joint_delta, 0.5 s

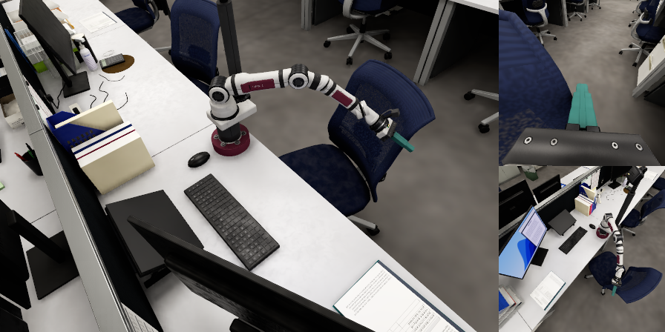R joints -47 74 55 79 -23 130, 554 476 63, 78 36 -52, 39 -92 -6, 0. Camera 932 -444 1010, -57 32 -76, 59 80 -11

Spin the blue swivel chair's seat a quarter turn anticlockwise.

R438549402567515447500
